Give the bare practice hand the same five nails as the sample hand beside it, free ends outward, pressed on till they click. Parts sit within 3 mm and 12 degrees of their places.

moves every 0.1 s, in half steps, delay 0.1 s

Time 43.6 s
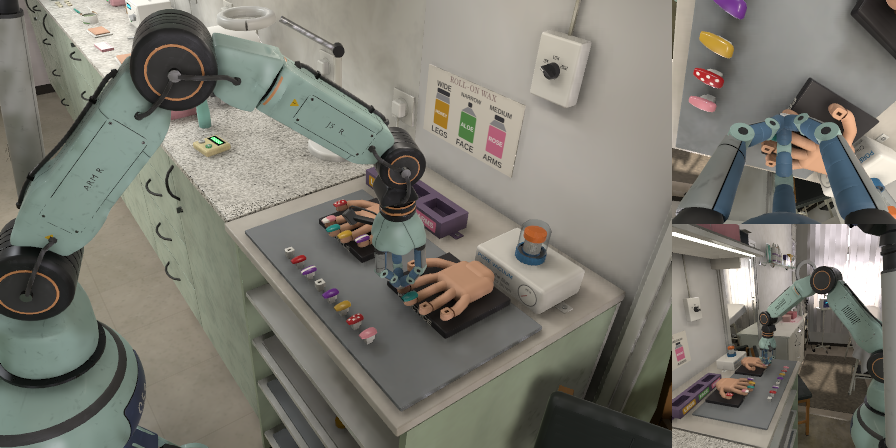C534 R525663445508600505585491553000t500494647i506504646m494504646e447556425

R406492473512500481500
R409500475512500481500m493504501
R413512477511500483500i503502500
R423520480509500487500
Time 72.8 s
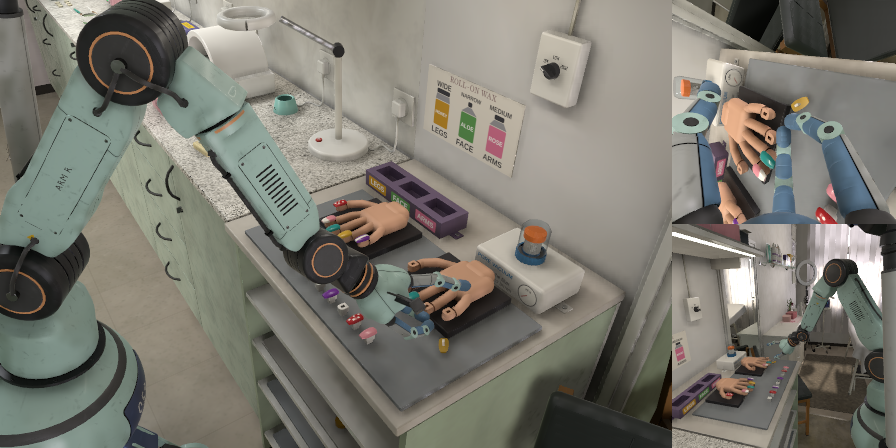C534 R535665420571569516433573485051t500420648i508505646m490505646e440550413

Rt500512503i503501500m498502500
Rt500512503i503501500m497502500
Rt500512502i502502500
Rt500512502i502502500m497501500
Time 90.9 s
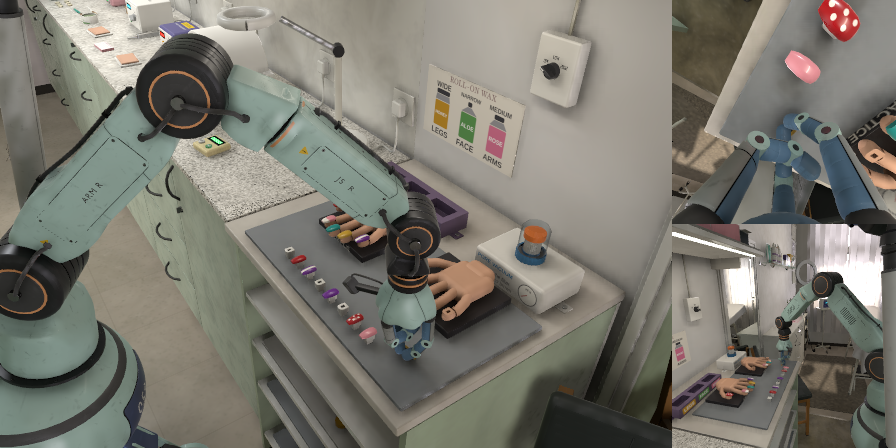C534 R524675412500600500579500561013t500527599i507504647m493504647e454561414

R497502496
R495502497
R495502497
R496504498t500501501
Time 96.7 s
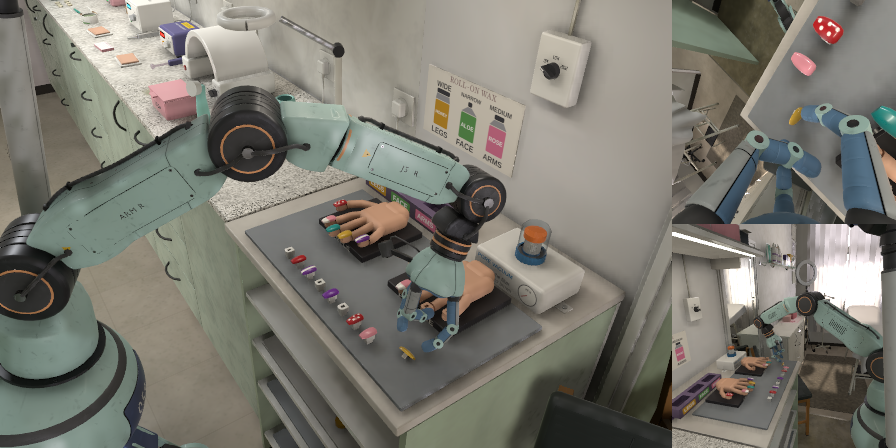C534 R527667414461587470569549553046t500528602i528516646m472516647e470583423

R498510499490500515500
R500516500494500508500
Rt500500499
R498504499499498502500
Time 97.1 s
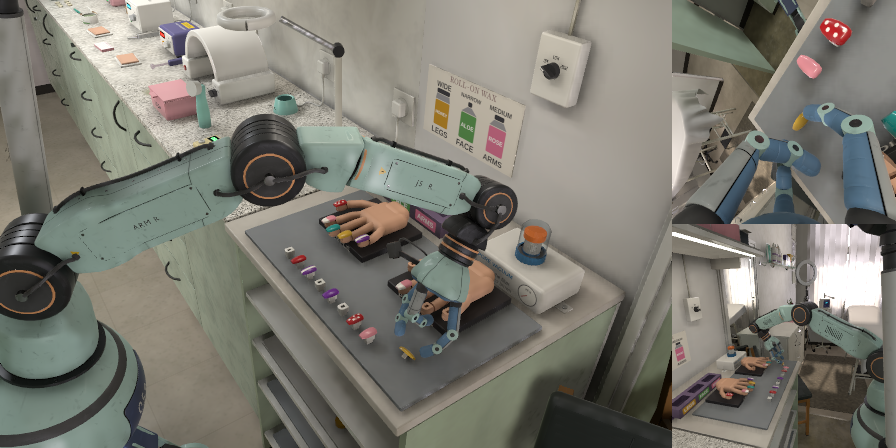C534 R526669413452579463563561548047t500528603i529517646m471516647e474593425

hold
R500500500500500500500
hold
Rt500500501
hold
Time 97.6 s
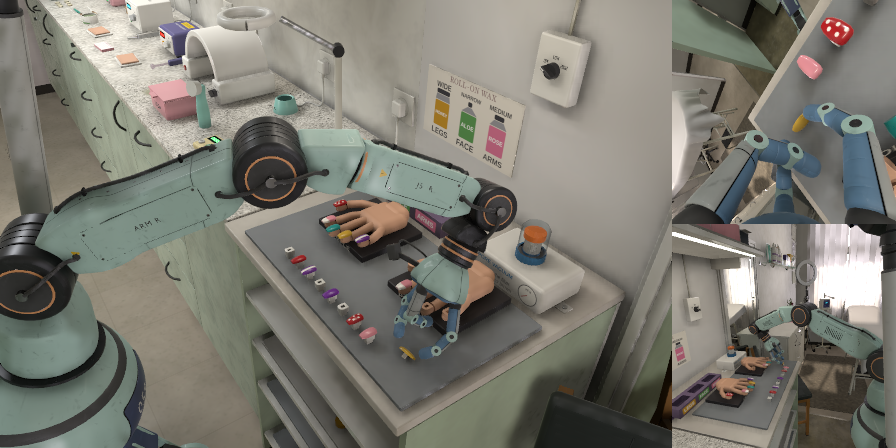C534 R526670413451579462562562548047t500528602i529517646m471516647e475593425

Rt500500499
Rt500500499
hold
R500502500t500500501
R498514499
R496526500500498500500
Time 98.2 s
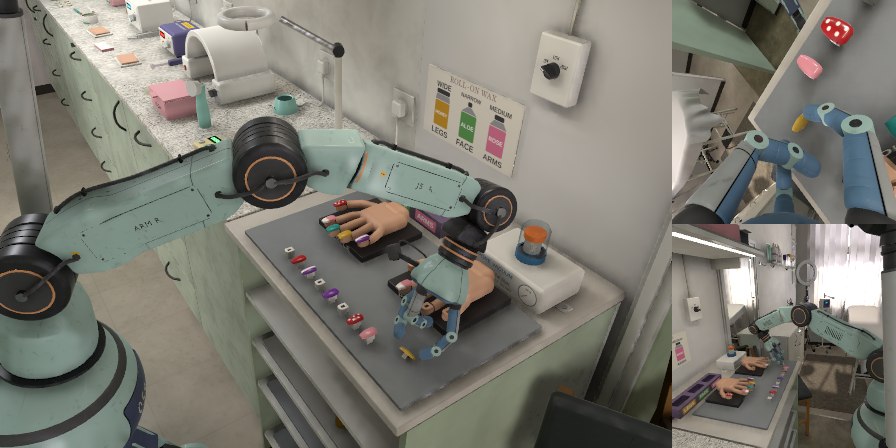C534 R526670413451579462563562548048t500529602i529517646m471516647e475593425

R497526501
R500520500
R500510500t500500499
hold
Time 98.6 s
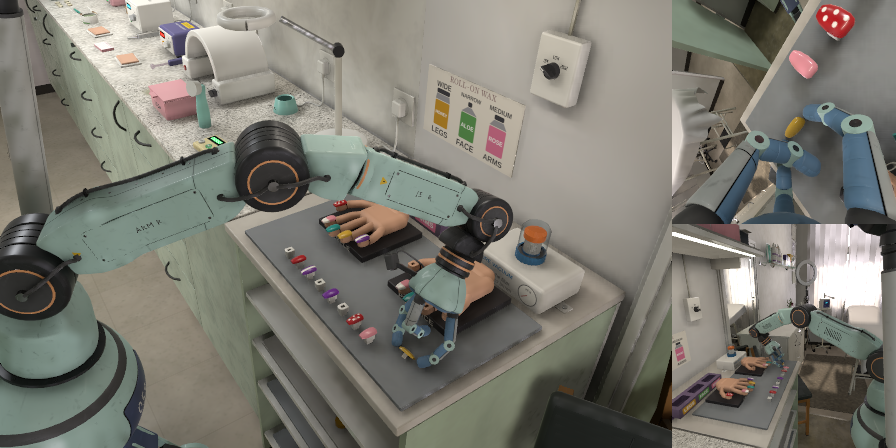C534 R525675413452579462562562549047t500529602i529516646m471516647e475595425

Ri501502501m499502500
Rt500500501m498503500
Ri500503502
Rm498504500
Ri501504502m498504500
Rt500500499i502505501
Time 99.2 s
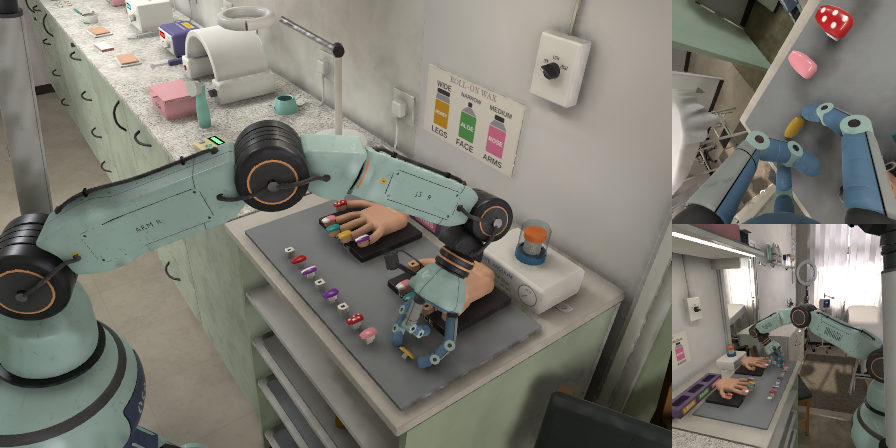C534 R525675413452579462562561549048t500529603i528516647m470518646e475595425

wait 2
R498502499
R498500499
hold
Ri502499500m501497501
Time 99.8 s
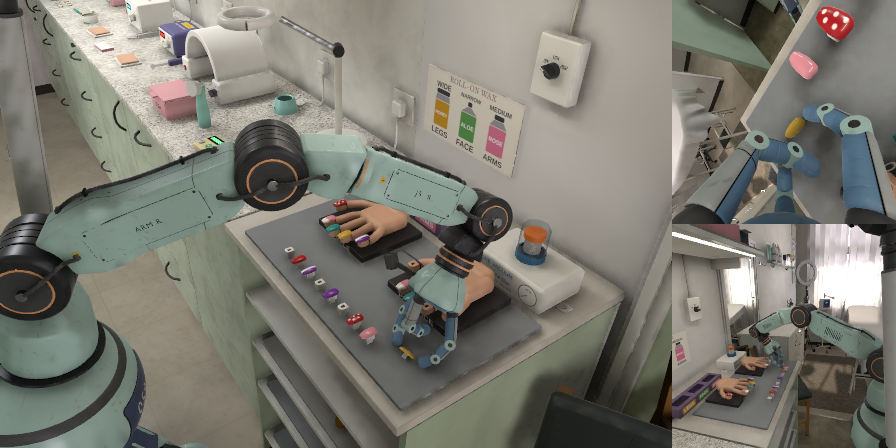C534 R525674413452579462562561549049t500528602i528518647m470519646e475594425

Ri503499499m501495501
Ri504498499m500494501
Rm501498500
R500498500t500500501i500500501m501501500
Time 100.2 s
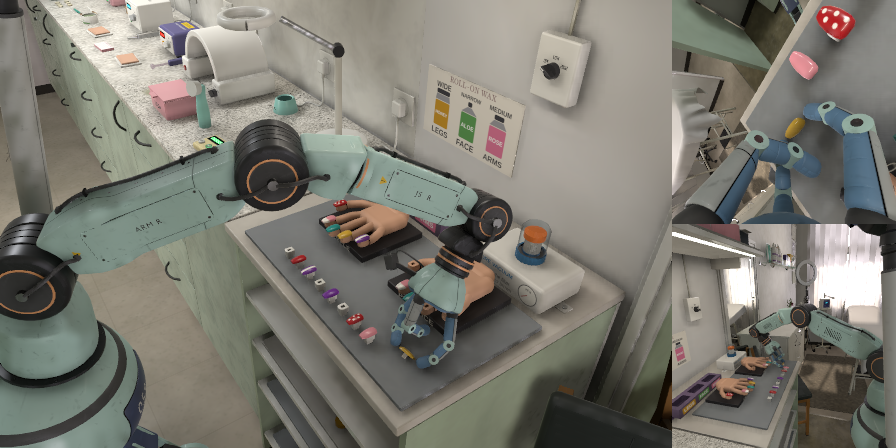C534 R525675413452579462562562549049t500529602i531516646m470514647e475594425

Ri498501501
hold
Rm500501500
Rt500500499
Ri496498500m504498500
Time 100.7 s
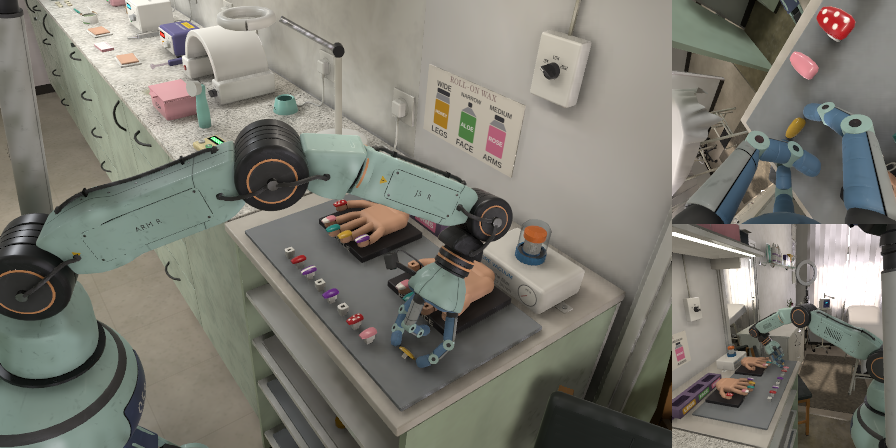C534 R525674413452579462562562549048t500529603i530517647m471516647e475594425

hold
Ri496498500m504498500
Rt500500501i496498500m504498500
Ri496498500m505498500
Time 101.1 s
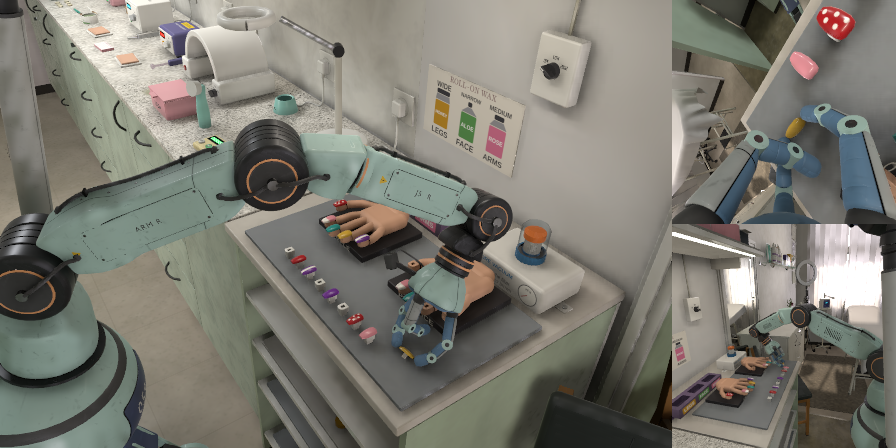C534 R525674413452579462562562549042t500529602i526515647m475514647e475594425

Ri496498500m505497500
Rt500500499i496498499
Ri495498500m504498499
Rt500499500m506498498
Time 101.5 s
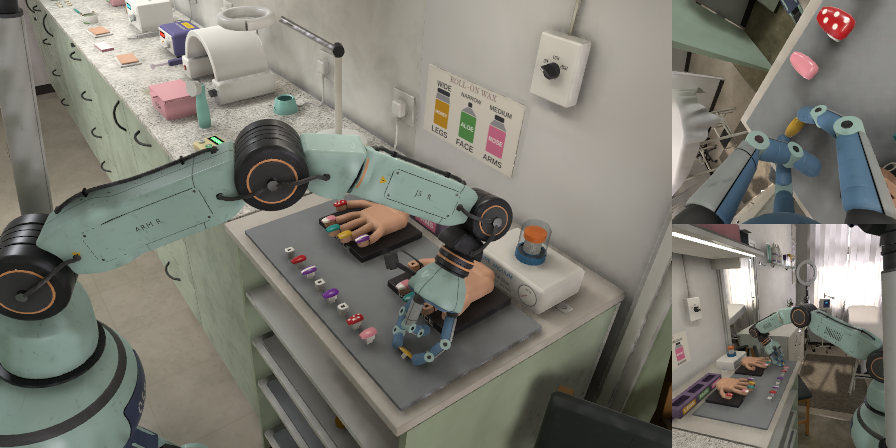C534 R525674413452579462562562549037t500529602i523513647m478512648e475594425

Rt500500501i495499500m507498498
Ri493498498m507499498
Ri492498497m507499497
Ri491499498m507500498
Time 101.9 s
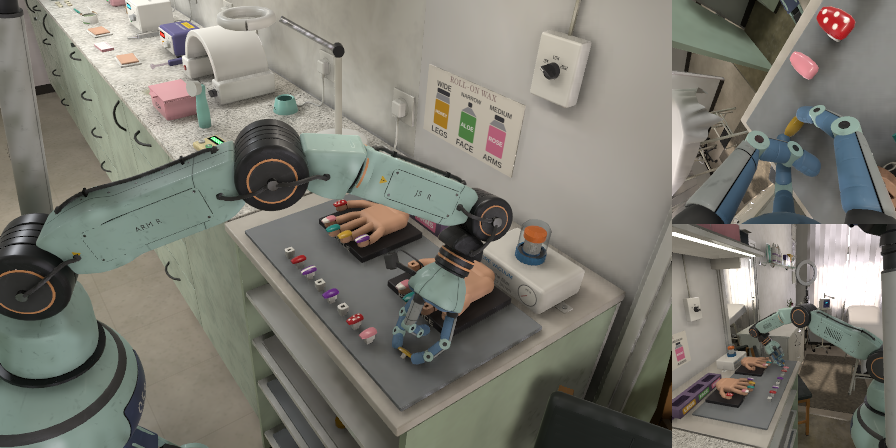C534 R525674413452579462562562549035t500528603i522512648m480511647e475594425

hold
R500494500
R500488500
R500486500
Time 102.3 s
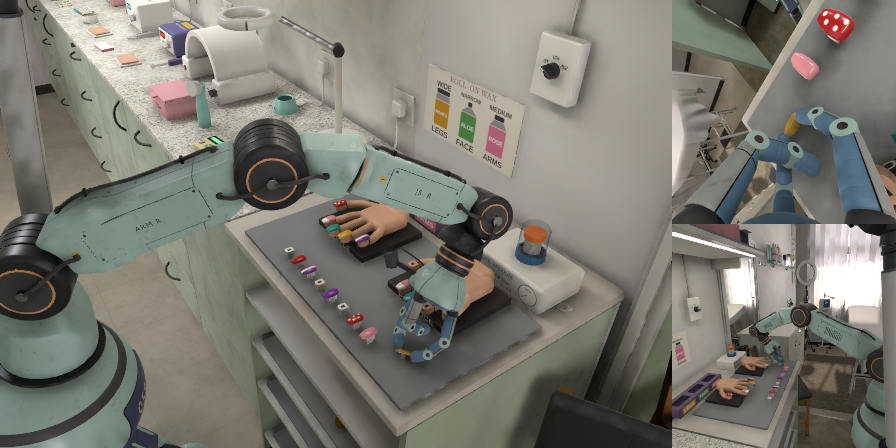C534 R525673413452579462562562549031t500529603i518512647m483511646e475594425

R500486500i503499500m496500501
R500490500i505500500
hold
Rt500500499
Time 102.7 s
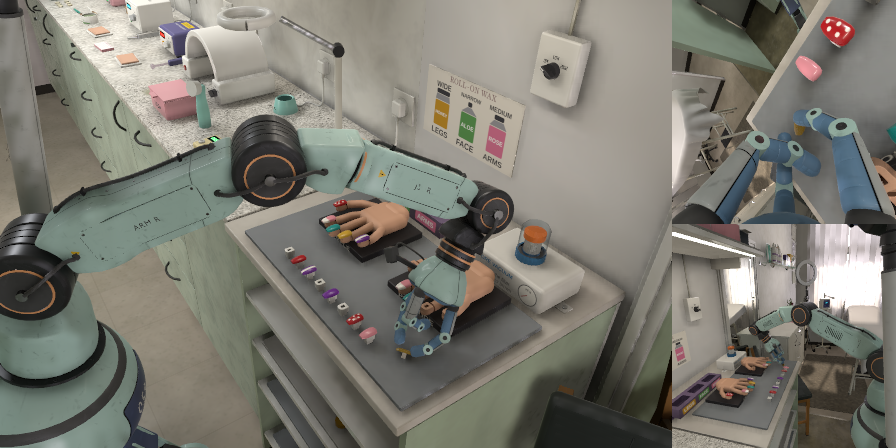C534 R525671413452579462562561549031t500529603i518511647m482511646e474593425

Rm499501500
hold
hold
Rt500500501
hold
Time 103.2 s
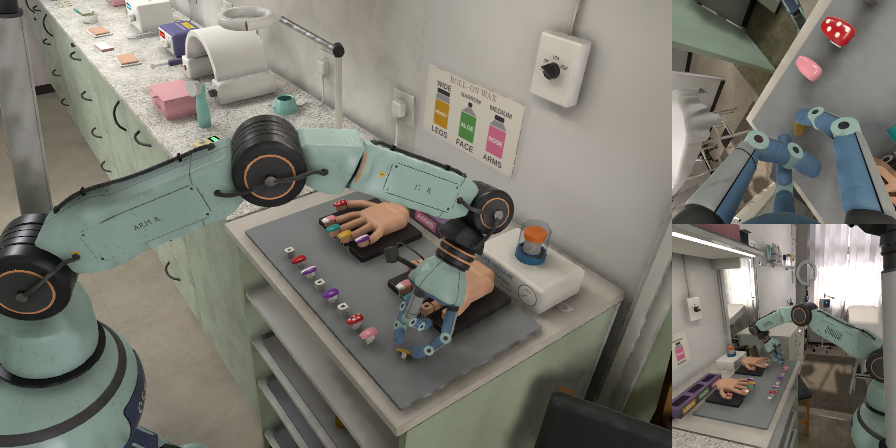C534 R525671413452579462562562549033t500529602i520512647m481511646e474593425

hold
Rt500500499
Rt500499500i504502500m496502500
hold
Rm496502500
Ri504502500m496502500
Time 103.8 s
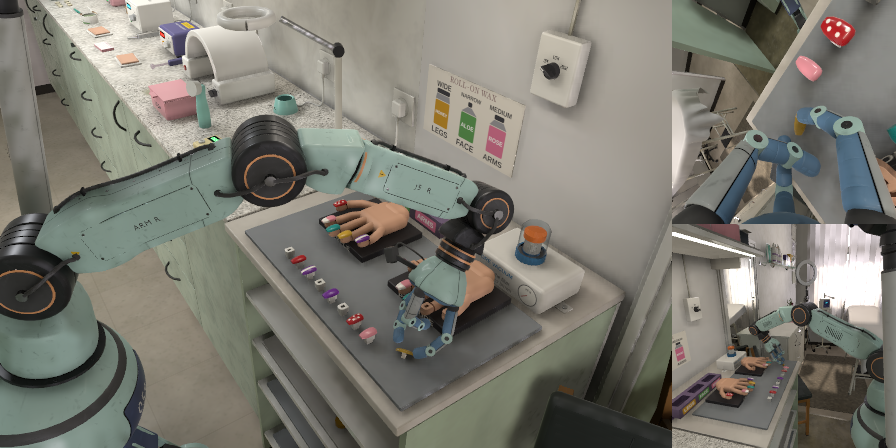C534 R525671413452579462562562549037t500528603i523513647m478513646e474593425

Rt500501500i504502500m496502500
Rt500501499i504502500m495503500
Rt500500499i504502500
Ri503502500m497502500
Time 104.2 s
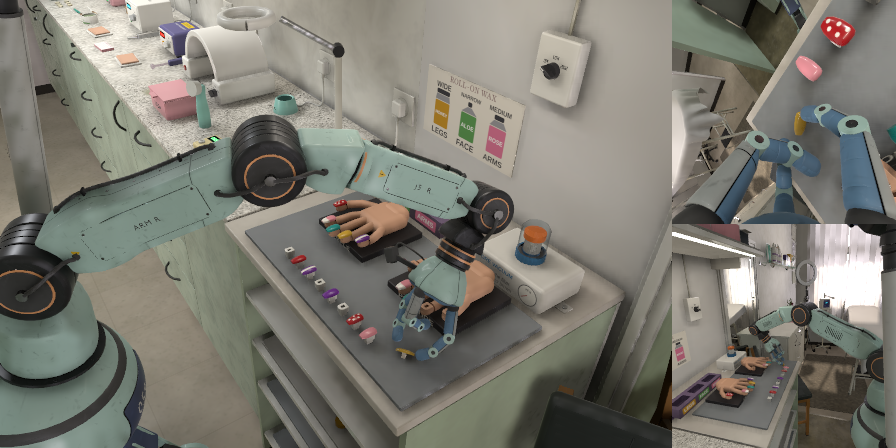C534 R525671413452579462562562549045t500529602i527515647m473516646e474593425

hold
Rt500500501
hold
hold
R500500500500494500500t500500499
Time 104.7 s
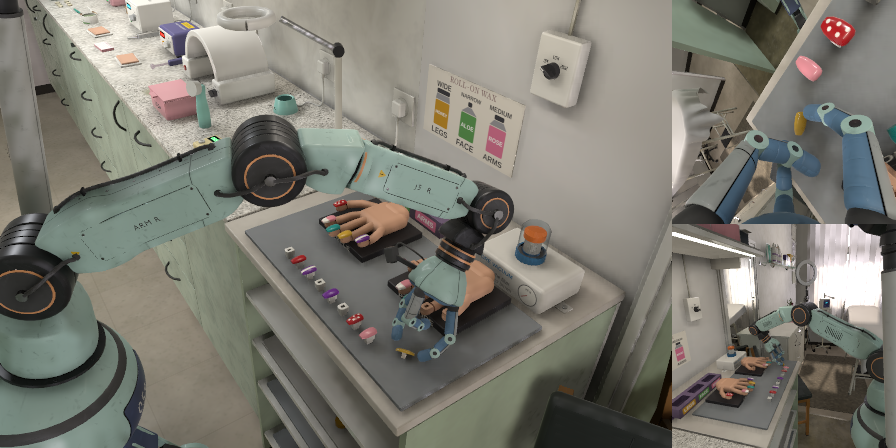C534 R525671413452579462562562549048t500528603i529517647m471517647e474593425

R500500500500486500500
R499502502500478500500
R499502502500470500500t500500501
R499502502500466500500
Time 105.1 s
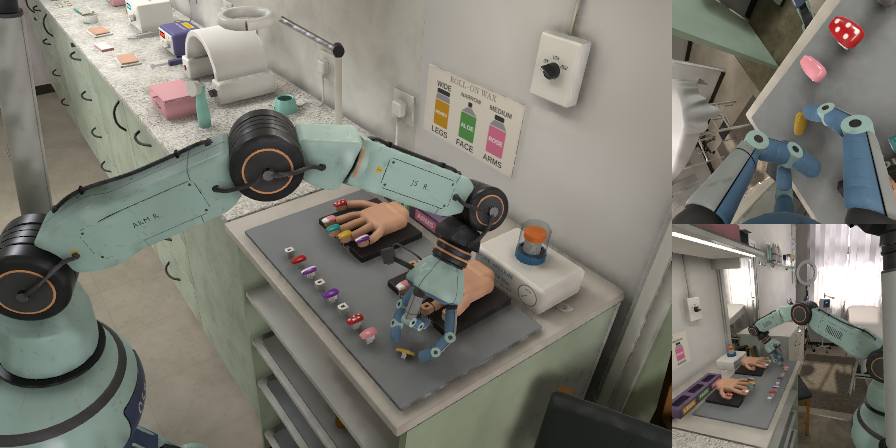C534 R525671413455579458557561554048t500528602i529517647m471517647e473590426

R496502503500464500500
R497502501500464500500
R499502502500468500500t500500499
R499506502500476500500
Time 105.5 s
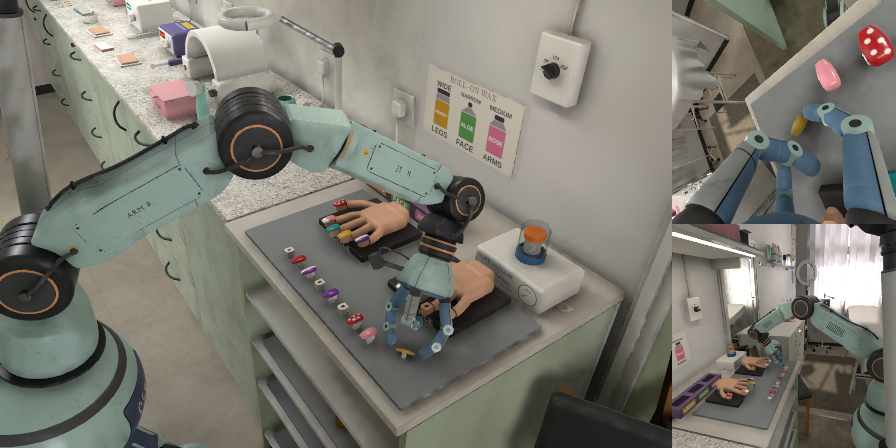C534 R525672413468579447541561568048t500528603i529517647m471517647e469583429

R499508502500484500500
R500510500
R500512500t500500501
hold
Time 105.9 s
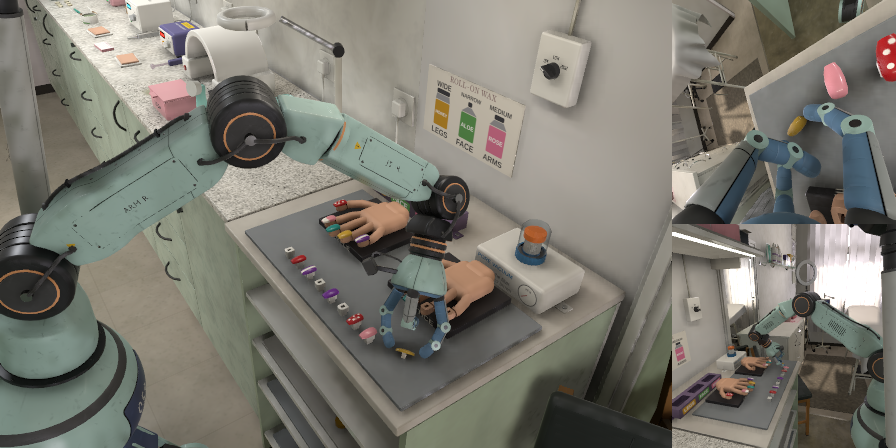C534 R525673413475579444531561572048t500528602i529517647m471517647e467581430

R500504500
Rt500500499
hold
R500500500
Rt500500501i501501500
Rt500500501
